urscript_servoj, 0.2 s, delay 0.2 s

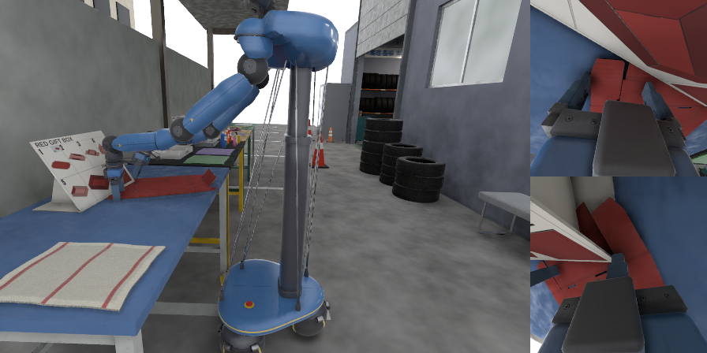R joints -3 36 52 18 -67 -2, 714 -113 830, 34 31 -89, 8 -95 -30, 0. L joints -7 44 40 5 -81 25, 673 127 817, 3 -9 -100, 32 -94 10, 94. Torso joints 682. Base. Camera 9 1308 1232, 1 -97 -26, -100 -2 3
servoj([-0.0594, 0.6313, 0.9087, 0.3219, -1.1779, -0.0369]) # right
rq_move(255) # right
servoj([-0.1149, 0.7707, 0.6902, 0.0891, -1.4203, 0.4283]) # left
rq_move(0) # left
set_torso([0.682])
set_base([0.000, 0.000, 0.0000])

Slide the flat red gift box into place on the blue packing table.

servoj([-0.0740, 0.6333, 0.8986, 0.3413, -1.1751, -0.0400]) # right
servoj([-0.1214, 0.7743, 0.6736, 0.1158, -1.3965, 0.4257]) # left
rq_move(1) # left
set_base([0.000, 0.000, 0.0001])
